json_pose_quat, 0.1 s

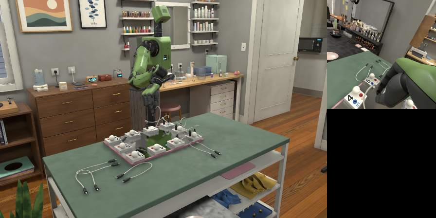R 547 -636 1031, 26 -16 -95, 0 -99 17, 1, tips 13 34 125, 17 55 126, 6 44 66, -10 42 59. Base. Camera 1377 -1556 1415, -61 74 -29, 77 63 -2
{"arm": {"position": [0.547, -0.636, 1.031], "rotation": [0.085, 0.988, 0.013, 0.129], "gripper": 0.001, "thumb": [0.013, 0.034, 0.125], "index": [0.017, 0.055, 0.126], "middle": [0.006, 0.044, 0.066], "ring": [-0.010, 0.042, 0.059]}, "base": [0.000, 0.000, 0.000]}

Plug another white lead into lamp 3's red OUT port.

{"arm": {"position": [0.588, -0.618, 1.002], "rotation": [0.055, 0.976, 0.004, 0.211], "gripper": 0.000, "thumb": [0.015, 0.046, 0.121], "index": [0.018, 0.045, 0.123], "middle": [0.006, 0.045, 0.064], "ring": [-0.010, 0.043, 0.057]}}
